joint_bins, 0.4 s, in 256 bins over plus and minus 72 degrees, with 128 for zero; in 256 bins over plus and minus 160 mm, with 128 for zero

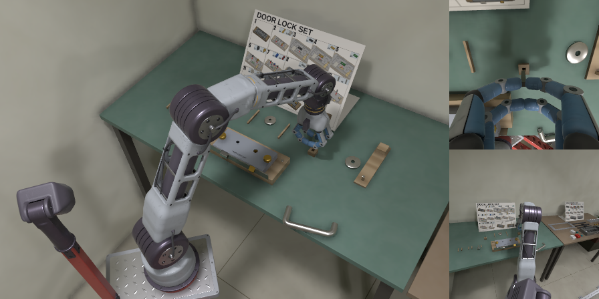R joints 66 22 92 0 67 71, 546 -507 80, 0 0 -100, -73 -68 0, 3, tips 19 -10 130, 18 9 130, -18 5 129, -18 -6 129. Torso joints 186. Base. Camera -295 -185 1143, 64 -3 -77, -17 -98 -10

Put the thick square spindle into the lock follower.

123 114 137 128 133 133 0 128 128 128 128 128 128 128 128 128 128 128 128 128 128 128 128
